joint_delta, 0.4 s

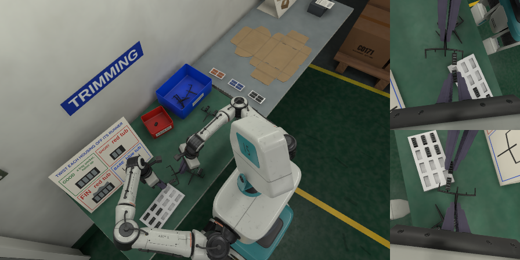R joints 75 21 -80 111 71 -80 22, 403 45 854, 14 32 -94, 91 -41 -1, 5. L joints 107 36 -117 92 121 -79 123, 427 166 866, -28 -13 -95, -94 25 24, 13. Torso joints 303. Base. Camera 22 319 2141, 33 -34 -88, -77 -63 -4

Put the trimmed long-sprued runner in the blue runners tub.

R500499500500499499501495 L565740442762357594640487 B500500500
